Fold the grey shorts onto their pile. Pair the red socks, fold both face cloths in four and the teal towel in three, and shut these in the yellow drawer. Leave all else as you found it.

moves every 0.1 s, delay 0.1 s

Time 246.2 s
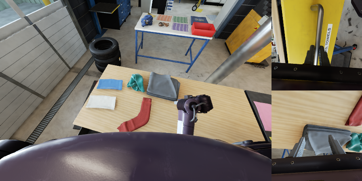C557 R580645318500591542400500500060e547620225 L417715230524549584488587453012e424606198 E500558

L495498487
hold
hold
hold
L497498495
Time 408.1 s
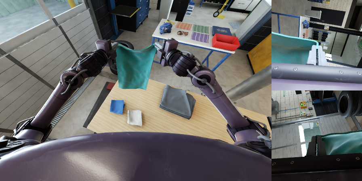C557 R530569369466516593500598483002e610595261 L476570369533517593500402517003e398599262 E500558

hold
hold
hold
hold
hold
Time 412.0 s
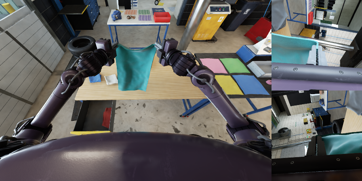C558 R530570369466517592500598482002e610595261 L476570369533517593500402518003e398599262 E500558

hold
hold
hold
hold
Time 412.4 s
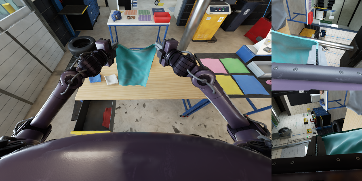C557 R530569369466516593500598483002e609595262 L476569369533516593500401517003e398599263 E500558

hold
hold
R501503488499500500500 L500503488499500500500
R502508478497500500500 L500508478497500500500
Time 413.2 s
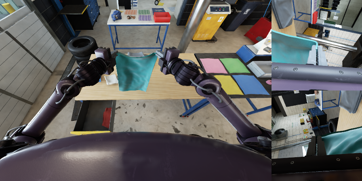C557 R531578355466524591500597474002e617592249 L476578355534524591500403526003e393598251 E500558

R503535481490500499500 L500536481490500500500
R503540484489500499500 L501540484489500500500
R503543487488500500500 L501542487488500501500
R503543489488500500500 L501543489489500501500
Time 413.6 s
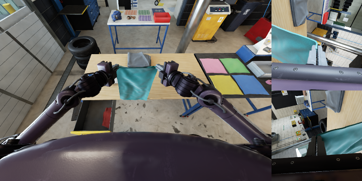C557 R533597347466539585500591458002e619589243 L476597347534540585500409542003e391598245 E500558

R502543491489500500500 L502543491490500500500
R502543493490500500500 L502543493490500500500
R502542495491500500500 L501542495491500500500
R501541496492500500500 L501541496492500500500
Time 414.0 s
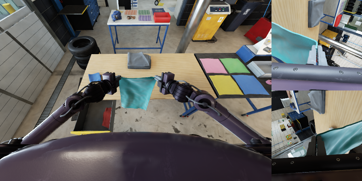C557 R534613345466551579500584446002e618591240 L477613345534551579500416554003e392599242 E500558

R501533497493500500500 L501533497493500500500
R501523498495500499500 L501523498495500500500
R500512498 L501512498
R500503498499500500500 L500503498499500500500
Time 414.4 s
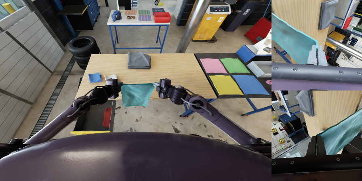C557 R534627344466558574500579439002e617593240 L478627344534558574500421561003e394601241 E500558

hold
hold
hold
B503500500
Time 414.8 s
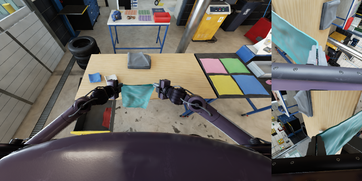C557 R534627344466558574500579438002e617593240 L478627344534558574500421561003e394601241 E500558

B511500500
B520500500
B529500500
B536500500
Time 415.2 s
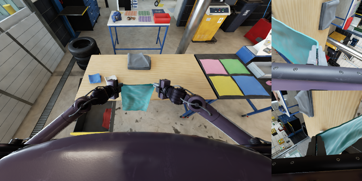C557 R534627345466558574500579439002e617594242 L478627345534558574500421561003e394601243 E500558

B542500500
B546500500
B549500500
B550500500
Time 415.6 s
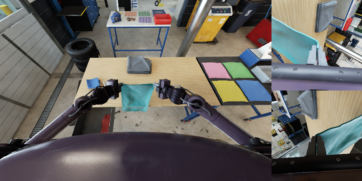C557 R534627344466558574500579438002e617593243 L478627344534558574500421562003e394601244 E500558

B550500500
B547500500
B544500500
B539500500
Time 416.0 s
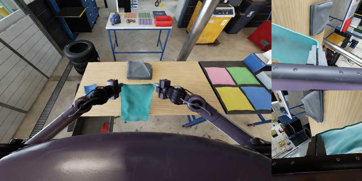C558 R534627344466558574500579438002e617593241 L478627344534558574500421562003e394601243 E500558

B532500500
B524500500
B516500500
L500499496 B507500500
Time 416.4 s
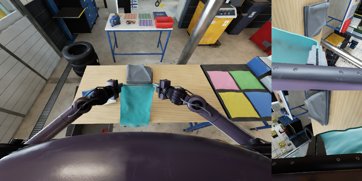C558 R534627343466558574500578438002e617593238 L478627343534558574500421562003e394601239 E500558

hold
hold
hold
hold
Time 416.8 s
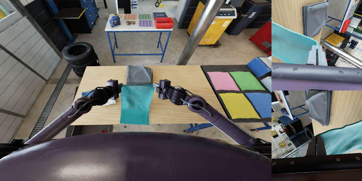C557 R534627344466558574500579438002e617593240 L478627344534558574500421561003e394601242 E500558

hold
hold
hold
hold
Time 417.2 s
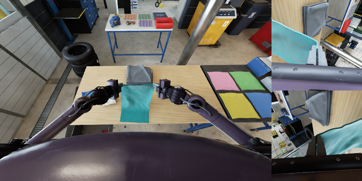C557 R534627344466558574500579438002e617593239 L478627344534558574500421562003e394601241 E500558

hold
hold
hold
hold
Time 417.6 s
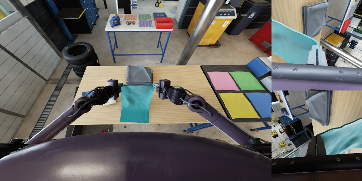C557 R534627344466558574500579438002e617593240 L478627344534558574500421561003e394601241 E500558

hold
hold
R498504502499500500500 L499504504
R497510507498501500500 L497510509498501500500
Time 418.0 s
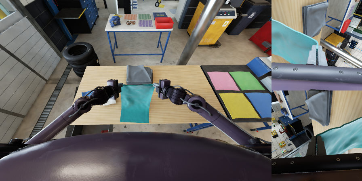C557 R534627344466558574500579438002e616594240 L478627344534558574500421561003e394601242 E500558

R496516513497501500500 L496516516497501500500
R495520517497501500500 L495520521496501500500
R495522519497502500500 L495523522496502500500
R496523518496502500500 L496523521496502500500
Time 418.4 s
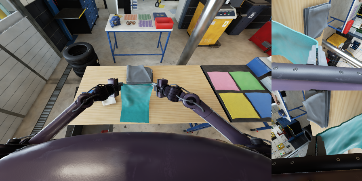C557 R532636352467562572499576435002e610600245 L476636354535562570501424565003e398604247 E500558

R497523517496502500500 L497523519496502500500
R498523516496501500500 L497523518496502500500
R499523517496501500500 L498523519496501500500
R500523518496501500500 L500523520496501500500
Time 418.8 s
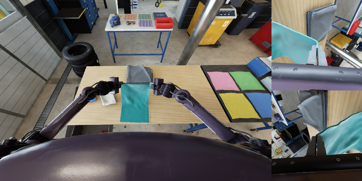C557 R531646359468565569497572431002e603605252 L475646362537565566503428569003e403606254 E500558

R501524519496501500500 L500524519496501500500
R501524519496501501500 L500524519496500500500
R501524519496500501500 L501524519495500501500
R501524518495500500500 L501524519495500501500
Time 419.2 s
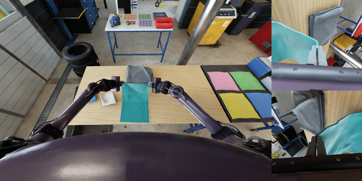C557 R531658369469570564496567426002e596607259 L475659372538570561504433574003e410608263 E500558

R502525517495500500500 L500525518495499500500
R501526517496500500500 L501526516495500500500
R500529516496500500500 L501528514496500501500
R500530514496500500500 L501530513497500501500
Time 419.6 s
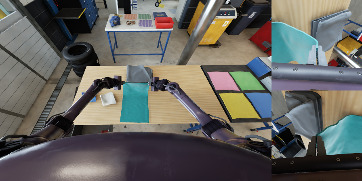C558 R532671377468574559496561421002e588608267 L476671380537574556504439579003e418607272 E500558

R501527510 L501528510498500500500
R500522503 L500522504
R499514487502501499500 L499513488502499501500
R499506473505501499500 L499507472505499501500
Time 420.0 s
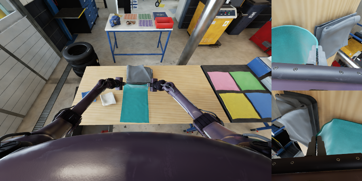C558 R531681379468575558496560420002e584609268 L476681382537575555504440580003e422608273 E500558

R499504464506501498500 L498504464507499501500
R499504464507501498500 L498504464507499501500
R498507467507501499500 L498507467506499501500
R498510471506502499500 L498510471506498501500
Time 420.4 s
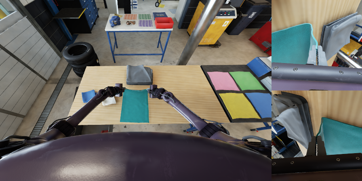C557 R531683366471570566497568426002e591612256 L475683369535570562504433574003e415612259 E500558

R499512472506502498500 L499512472506498501500
R499512472506501498500 L500512472506499501500
R499515473506501499500 L499515473506499501500
R499518474505501499500 L499518474506499500500
